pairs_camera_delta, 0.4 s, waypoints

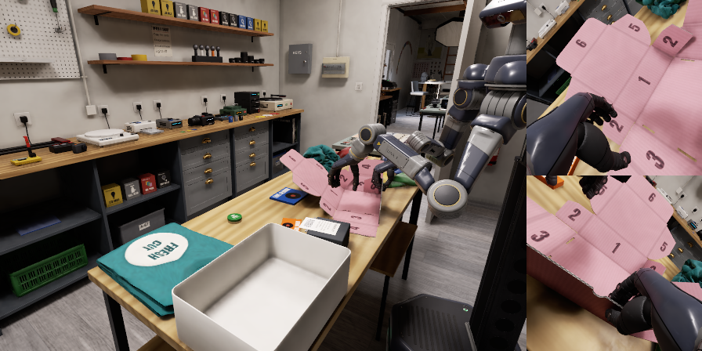R 504 55 1264, 1 95 32, -93 -12 36, 0, tips 15 39 123, 23 50 125, 4 51 124, -12 51 121, -27 51 109. L 314 38 1127, 8 95 29, 64 17 -75, 60, tips 15 -9 124, 21 -84 125, 4 -84 125, -13 -85 121, -28 -87 109. Base. Camera 1336, -1 -94 -33

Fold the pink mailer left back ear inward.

R: position x=+0 y=+6 z=+2 rotation rx=+0.2 ry=+0.3 rz=-0.1 thumb thumb_x=+3 thumb_y=+26 thumb_z=-12 index index_x=-4 index_y=-17 index_z=-8 middle middle_x=+0 middle_y=-6 middle_z=-3 ring ring_x=+1 ring_y=-4 ring_z=-2 little little_x=+1 little_y=-1 little_z=+0 | L: position x=-48 y=+11 z=-19 rotation rx=-2.7 ry=-14.7 rz=-7.7 grip=+1 thumb thumb_x=+0 thumb_y=+0 thumb_z=+0 index index_x=+0 index_y=+0 index_z=+0 middle middle_x=+0 middle_y=+0 middle_z=+0 ring ring_x=+0 ring_y=+0 ring_z=+0 little little_x=+0 little_y=+0 little_z=+0 | base forward=+0 left=+0 turn_left=+0.0
